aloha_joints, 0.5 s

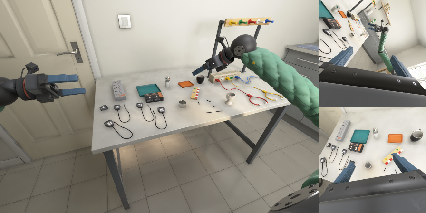R joints 12 73 12 122 -103 72 14, 684 -517 222, 71 23 -67, 29 -96 -3, 110. L joints 57 48 -46 120 -50 43 1, 648 40 270, -6 -99 -8, -70 -1 72, 110. Torso joints 519. Camera 139 -38 494, 74 -33 -59, -41 -91 0
[0.998, 0.845, -0.811, 2.097, -0.864, 0.758, 0.013, 1.00, 0.202, 1.270, 0.207, 2.133, -1.799, 1.248, 0.245, 1.00, 0.519]

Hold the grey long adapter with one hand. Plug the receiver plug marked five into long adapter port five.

[1.102, 0.812, -1.000, 1.994, -0.375, 0.446, -0.085, 1.00, 0.202, 1.270, 0.208, 2.134, -1.798, 1.248, 0.245, 1.00, 0.519]
